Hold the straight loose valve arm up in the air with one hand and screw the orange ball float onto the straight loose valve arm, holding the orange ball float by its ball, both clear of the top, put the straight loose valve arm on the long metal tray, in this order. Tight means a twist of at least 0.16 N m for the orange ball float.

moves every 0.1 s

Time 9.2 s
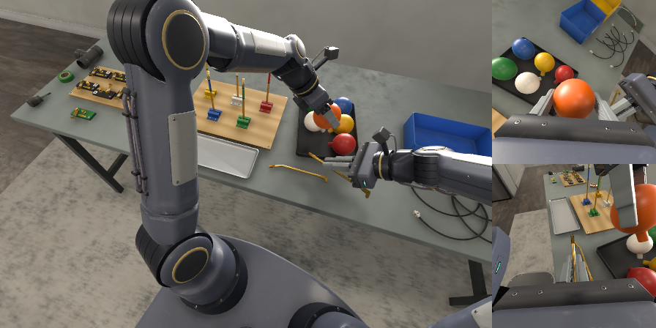C558 R556634336429557542550498587006e596545258 L558621365563578493522473406072e474540318

R532470493506504510500 L495463479488513501500
R532470493506504510500 L495462479488514501500
R532471493506505510500 L496462479488514501500
R529473494506504510500 L497466479489513500500
R526476494505503509500 L499471480490512500500
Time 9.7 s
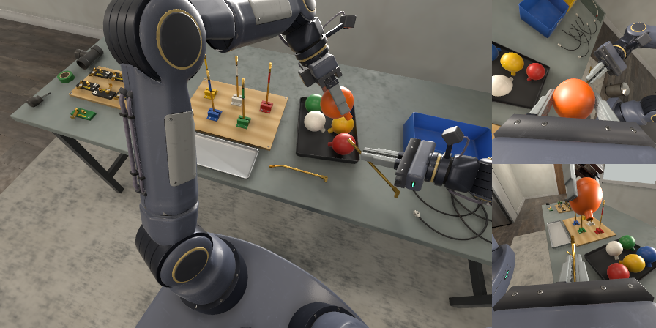C558 R574618333424538553557499582006e600543247 L556600354556574462500454411072e474540318

R518484496504503506500 L504484482492509500500
R511490497503502503500 L508495483493507500500
R504496498 L511504485496505500500
L511509488498503500500
L508509491e504504505
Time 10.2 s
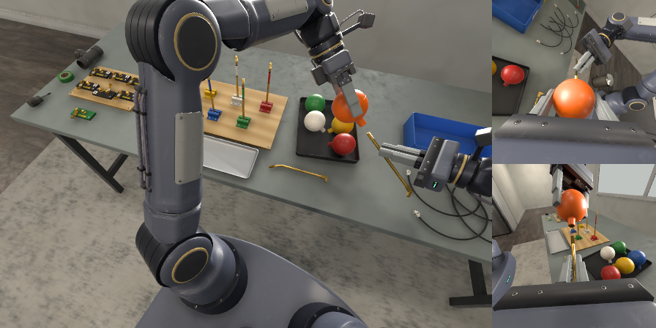C558 R579612332424531557559499581006e601543244 L561597346550569448489445417072e478543321

L505506494499500500500
L502503497
hold
L499501499
hold
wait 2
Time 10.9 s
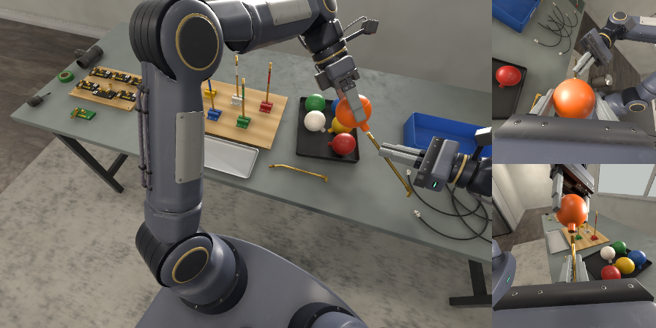C558 R579612332424531556559499581006e601543244 L562599345550569447490444418072e478543322

L499501499501500500500
L500502498502498500500
L500502497504497500500
L500502497504496501500
L500503498503497501500
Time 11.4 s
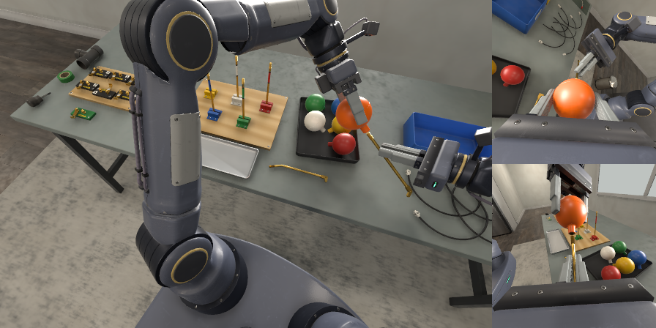C558 R579612332424531556559499581006e601543244 L563599344552572453494448415072e477541319

L501503498
L501502498
L501502497
L501502497
L501502498
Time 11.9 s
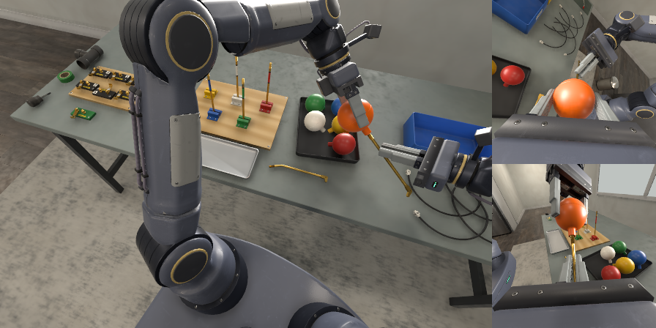C558 R579612332424531556559499581005e601543244 L564600343552572454494449414072e477541319

L501502498
L501503498
L501502497
R499500499 L499500499500500500500
hold
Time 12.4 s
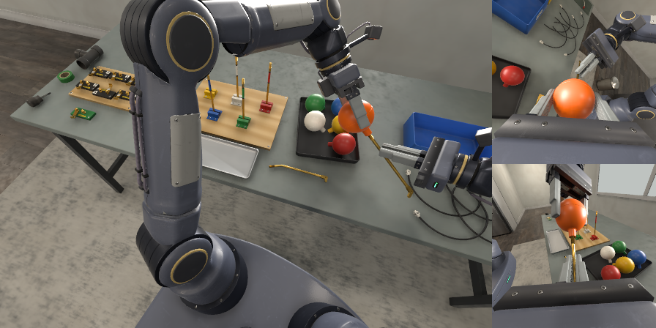C558 R580612332424531557559499580005e601543244 L564601343552572454495449414072e477541318

hold
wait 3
L500501499505505496500
L500502499510509492500
L500501498512511490500
L500501499513511490500
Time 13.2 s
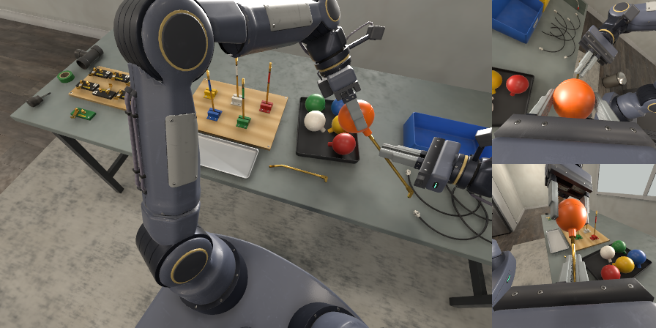C558 R580612332424532557559499580005e601543244 L564601343554573457481461410072e475540318

L500501499513511490500
L500501499513511490500
L499501499513511491500
L499501499513511491500
L500501499512511491500
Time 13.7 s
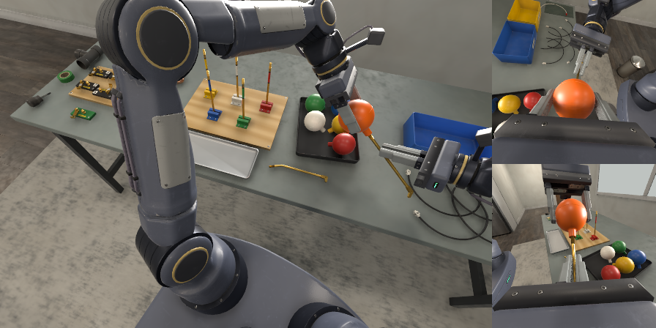C558 R580612332424531557559499580005e601543244 L564601343559573464458489410072e471539316

L500501499512511491500
L499500500513511491500
L497499500512510491500
L497499500507507494500
hold
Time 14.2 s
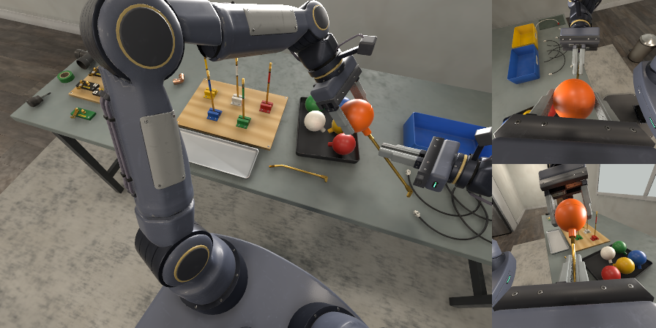C558 R579612332424531557559499581005e601543244 L564600344563570468442515420072e468539316

L499500500500500500500
hold
hold
L498500500500500500514
hold
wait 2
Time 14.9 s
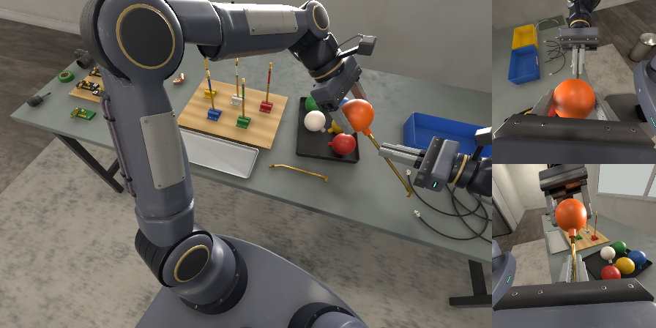C558 R579612332424531557559499580005e601543244 L564600344563570468442515420079e468539316

hold
hold
L500501499499500500500
L501502498496503497500
L501502497492505494500
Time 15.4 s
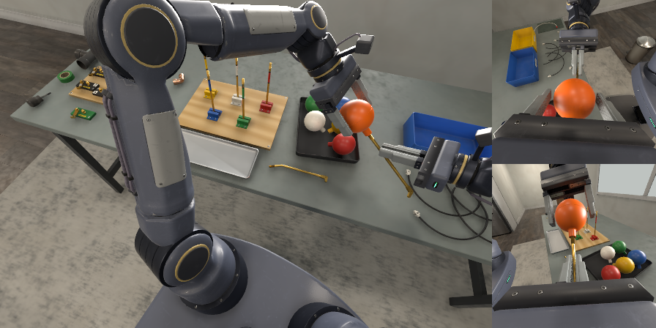C558 R580612332424532557559499580005e601543244 L564600344564567463441514421086e468539317

R499501500 L501502496490506493500
L501501496488503495500
L500502498478489506500
L500501498469476519500
L500501498465470526500
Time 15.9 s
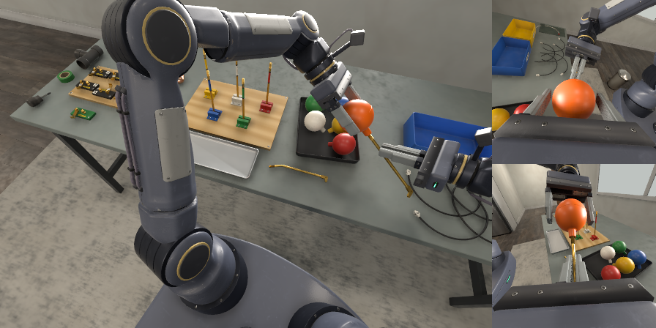C558 R580612332424532556559499581005e601543244 L565601342567557452460473412086e470543322

L499501499464469527500
L499500499464469526500
L499501499465469526460
L499501499465469527460
L499500499469474523460
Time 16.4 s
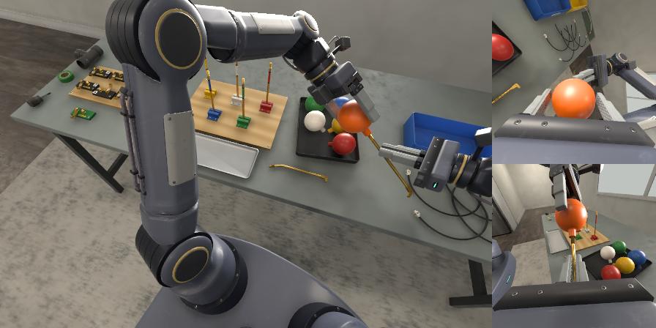C558 R580612332424532556559499581005e601543244 L565601342567557452533420450086e474541319

L500501499493494505500
L500501499520517486460
L499500499532527477490
L499501499534529475490
L499501499534530474490
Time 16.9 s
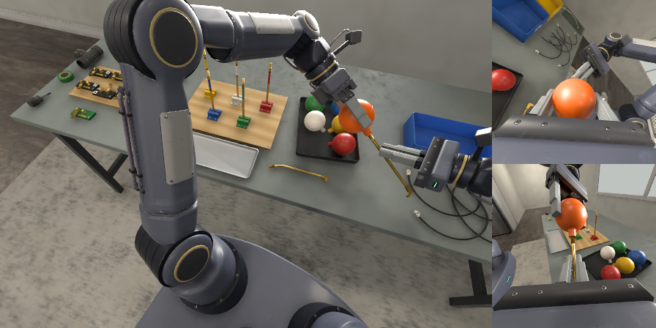C558 R580612332424531556559499581006e601543244 L565601342567557452488445417073e472541320

L499501499534530474500
L499501499534529475500
L499501499534529475500
L499501499534530475500
L500501500534530475500
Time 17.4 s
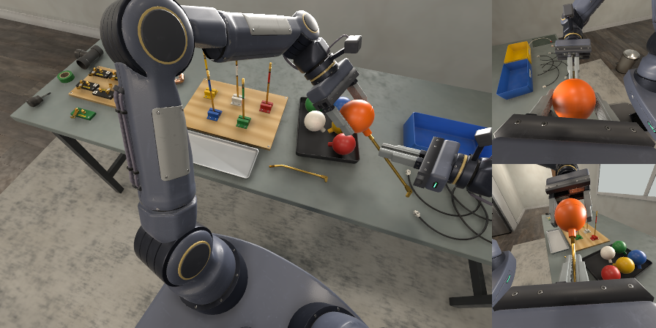C558 R580612332424532556559499581006e601543244 L565601342567557452432519429073e469543323

L500501499534530474500
L499501499534529474500
L499500499535530474500
L499500499534530475500
L500501499534529475500
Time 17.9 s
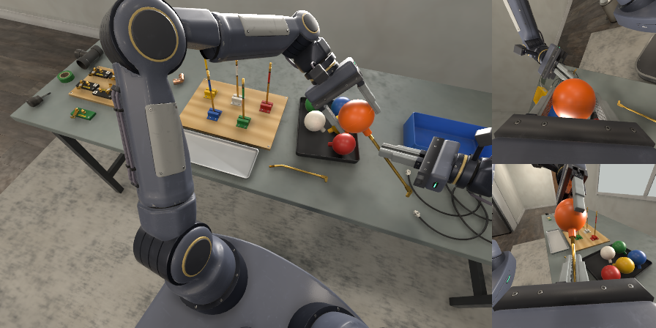C558 R580612332424532556559499581006e601543244 L565601342566557452436577503073e465546326

L499501499534529474500
L499501499534529474500
L499501499534530474500
L500500499534530475500
L500500499535529474500
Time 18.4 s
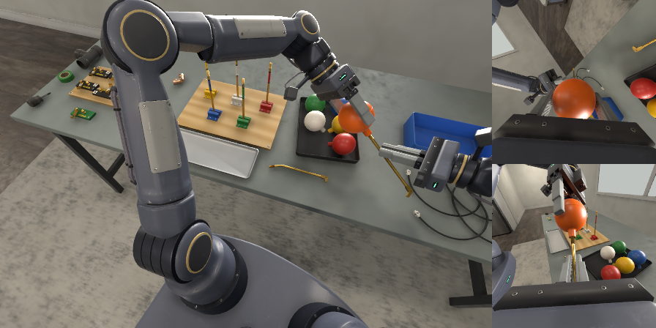C558 R580612332424531557559499580006e601543244 L565601342566557452496567575073e462549330

L499501499534529474500
L499501499531527476500
L499501499520517485500
L499500499
hold
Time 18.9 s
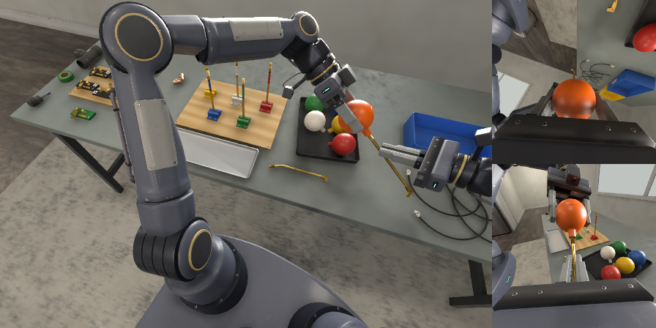C558 R579612332424532556559499581006e601543244 L565601342567557452537531588073e459552333

L500500499500500500500
R500501499500500500514
hold
L499501499
hold
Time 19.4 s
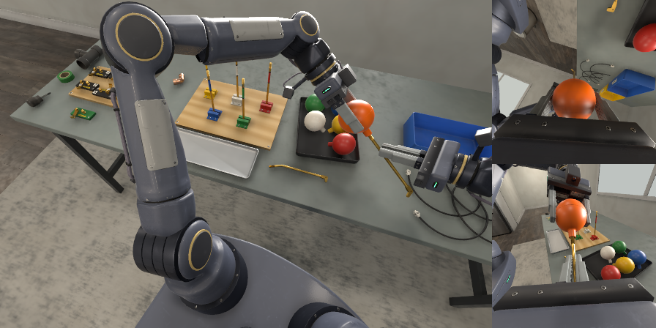C558 R580612332424532556559499581013e601543244 L565601342567557452537531588073e459552333

R499500499
hold
R500501499500500500510 L499500499498498501500
R503504497 L499500499487488510500
R507508493499500499500 L500500499474478519500
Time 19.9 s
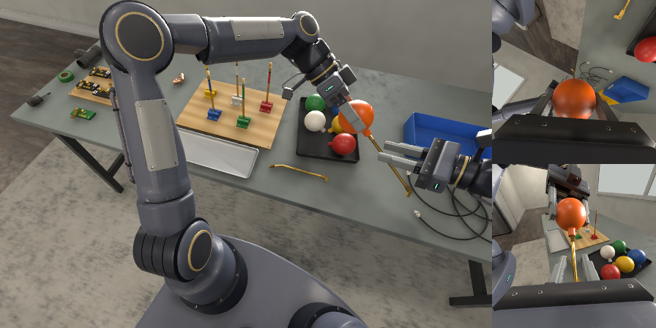C558 R581613331424532556559499581030e602544244 L565601342567558453521546586073e460551332

R513514488498500497500 L500500499469474522500
R519520484497500496500 L499500499469473523500
R525525480497500496500 L499501499468472524500
R527526479497499496500 L500501499468473523500
R525524481497499497500 L500500499468473523500
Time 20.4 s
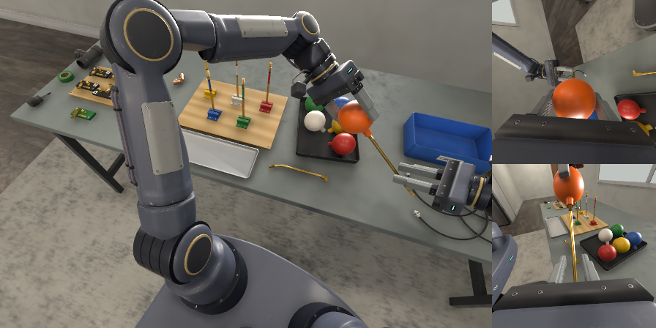C558 R593625322426540554559500581030e605546245 L565601342566557452457582538073e463547328

R521521483497500498500 L499500499469473523500
R516516487499500498500 L499500499469473523500
R511512490 L499501499470474522500
R507507493 L499501500482484513500
R504504496 L499500500493494504500
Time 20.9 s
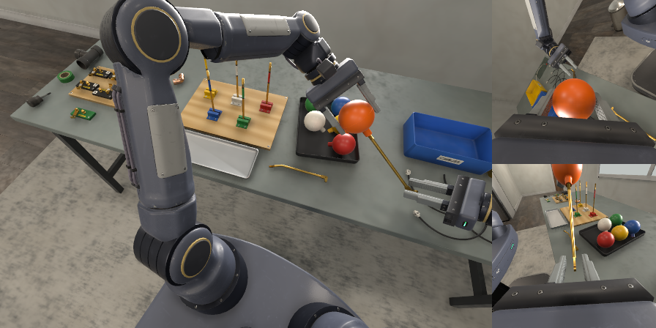C558 R600631317427542553559500581030e609549245 L565601342567557452428565478073e466545325

R501503498
hold
hold
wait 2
R499500500499500500486
R500500500499499500470
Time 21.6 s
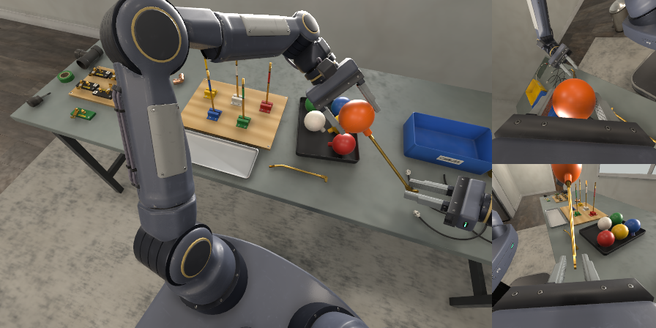C558 R601632317426543553559500581030e610550246 L565601343567557452428565477073e466545325

hold
hold
hold
hold
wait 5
R498501499
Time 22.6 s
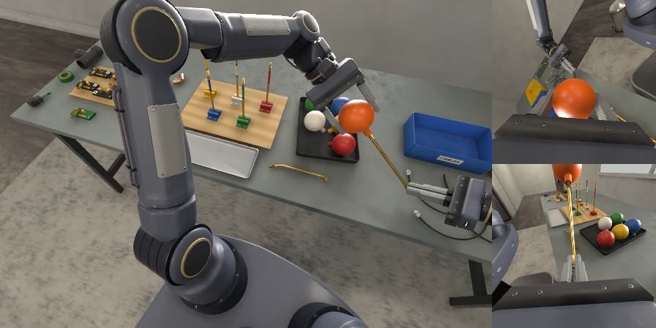C558 R601632317426543552558501581003e610550246 L565601343567557452428565478073e466545325

hold
hold
hold
L499501499515512489500
L499501499529525478500
L499501499533529475500
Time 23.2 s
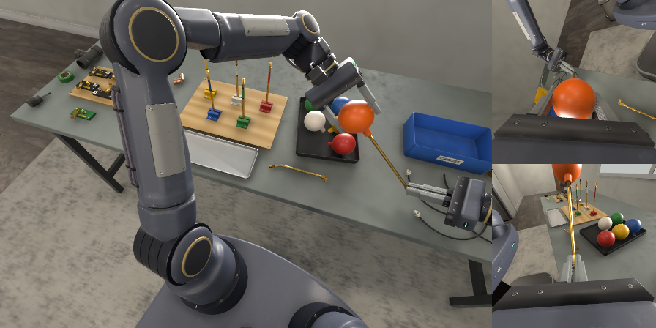C558 R601632317426543552558501581003e610550246 L565601342566557452437578506073e465546326

L499500499534529474500
L500500499534530474500
L500501499534530474500e492509510
L499501499534529474500
R498500500 L499501499533529475500
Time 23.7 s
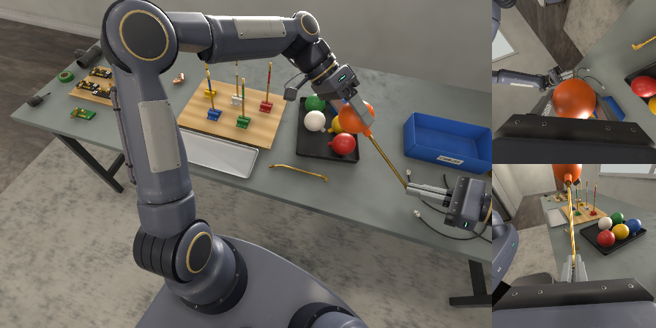C558 R601632317426543552558501581003e610550246 L565601342567557452499565576073e461550331

L499500499533529475500
L500501499534529474500
L500501499534529474500
L500501499535530474500
L500500499535530474500
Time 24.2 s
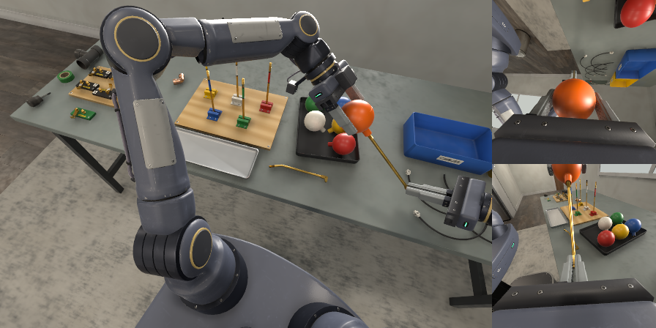C558 R601632317426543552558501581003e610550246 L565601342566557452561495579073e457555336

L499501499534529474500
L499501499534529474500
L500501499534529474500
L500501499534529474500
L500501499534529474500
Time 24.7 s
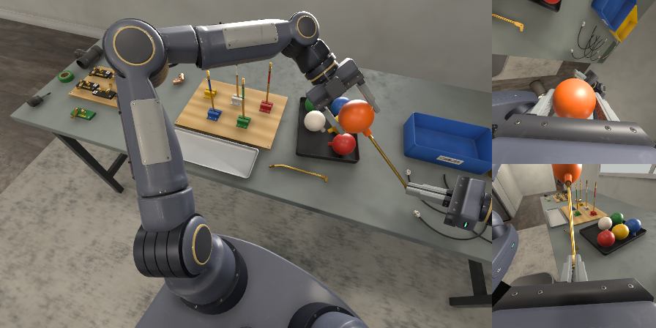C558 R601632317426543552558501581003e610550246 L565601342566558452570430512073e453563341

L500501499534529474500
L500500499531527476513e496522514
L500501499518516486500
L500501499503502497500
L500501498485487510500
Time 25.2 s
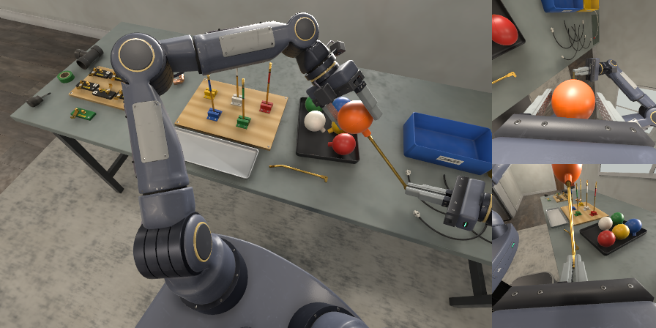C558 R600632317426543552558501582003e610550246 L565601342567557452541418459086e452570346

L499501499472476520500
L499500499466471525500
L499500499464469527500
L499500499463468527500
L499501499464469527500
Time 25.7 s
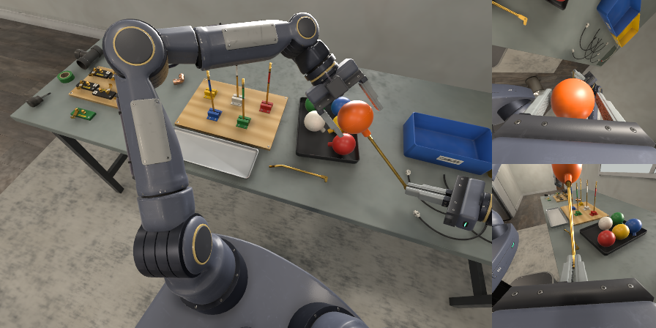C558 R601632317426543552558501582003e610550246 L565601342567557452574445539086e454561340

L499501499464469527500
L500500499463468527500
L499500499464469527500
L499501499463469528500
L499501499464469527500
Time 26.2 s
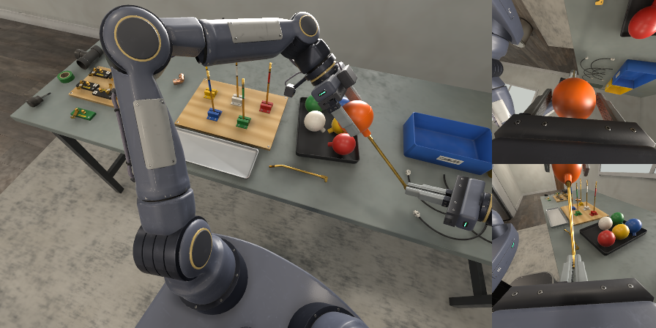C558 R601632317426543552558501581003e610550246 L565601342566557452541526587086e458553334

L499501499464468527500
L499501499464468527500
L499500499464469527500
L499500499464469526500
L499501499464469526500
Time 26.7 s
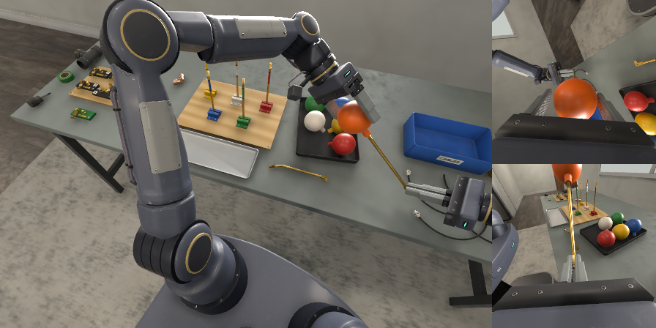C558 R601632317426543552558501581003e610550246 L565601342567557452466580549086e462548329

L499501499464469527500
L500501500463468528500
L499501500464469527500
L499501499463469527500
L499500499464469526500
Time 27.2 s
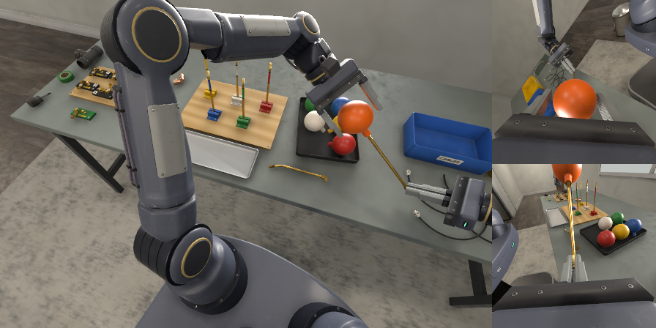C558 R601632317426543552558501581003e610550246 L565601342566557452425554462086e467545325

L499500499465469526500
L499501499464468527500
L499501499464468527500
L499501499464469527500
L499501499463469527500
